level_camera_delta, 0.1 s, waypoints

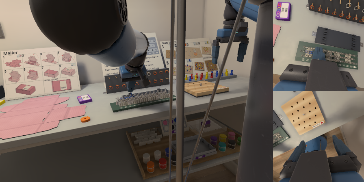R 374 87 649, 1 99 14, 100 0 -2, 94. L -41 171 632, -19 79 59, 95 0 30, 1. Base. Camera 250, -2 28 96, 100 8 0

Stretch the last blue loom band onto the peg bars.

R500500500 L501509503500500500504
